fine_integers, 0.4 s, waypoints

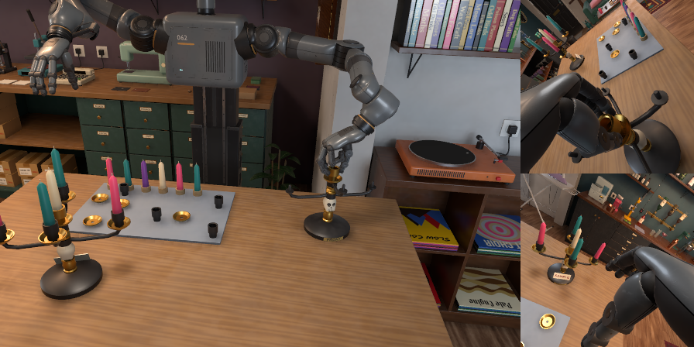R 522 -299 1254, 15 13 -98, 99 -8 14, 96, tips 17 -13 122, 29 106 123, 6 107 125, -18 107 121. L 501 462 1062, 1 -1 -100, -25 97 -1, 26, tips 18 -23 124, 25 -65 126, 6 -66 125, -13 -42 57. Camera 1569 350 1557, -89 -8 -44, -11 99 3
52185,-29944,125433,22774,21292,3139,9600,1686,-1270,12194,2906,10597,12349,560,10700,12461,-1797,10679,12108,50099,46239,106225,-3872,31118,-138,2562,1792,-2346,12352,2512,-6500,12561,560,-6616,12541,-1350,-4227,5692

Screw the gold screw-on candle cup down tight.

52221,-29916,125411,22778,21288,3129,9600,1682,-1267,12195,2905,10593,12350,560,10697,12462,-1797,10676,12109,50329,46269,106241,-11148,29389,-122,3286,1726,-1929,12352,2526,-6879,12494,560,-7018,12538,-1326,-4148,5736
